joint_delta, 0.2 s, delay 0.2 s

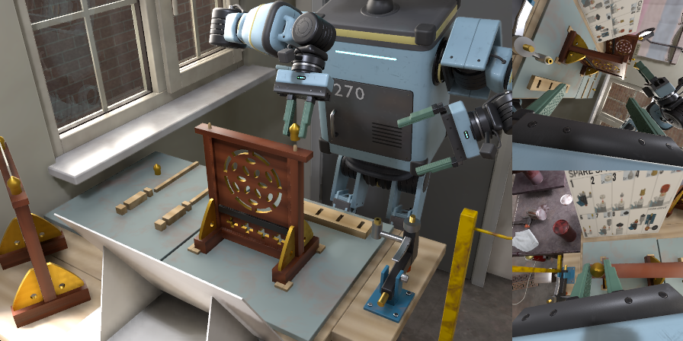R joints 121 10 -89 86 -103 82 68, 543 33 367, 56 10 -82, 17 -99 0, 23. L joints 57 87 -41 128 -49 37 -135, 392 233 314, 38 -83 -40, 16 -37 92, 110. Torso joints 501. Base. Camera 1386 527 824, -71 -50 -49, -56 83 -5

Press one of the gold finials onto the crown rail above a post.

R502503485510501488510477 L501501501501500500501500 B500500500
